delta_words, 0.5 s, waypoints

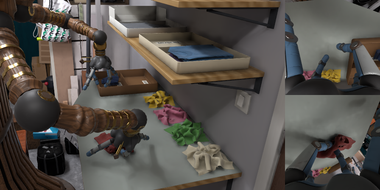R -89 726 1029, -28 81 52, -38 -59 71, 12, tips 0 -15 180, 146 0 157, 0 17 180, -144 0 159. L -236 608 1520, 0 100 -1, -84 0 54, 44, tips 0 31 179, 145 0 159, 0 -32 179, -146 0 157. Camera 1552, 1 41 91, 100 -3 0

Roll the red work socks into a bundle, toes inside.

R left 2 down 5 away 2 close 12t500517493i497500503m500477489r501500500 L right 0i502500498m500500500r499500500
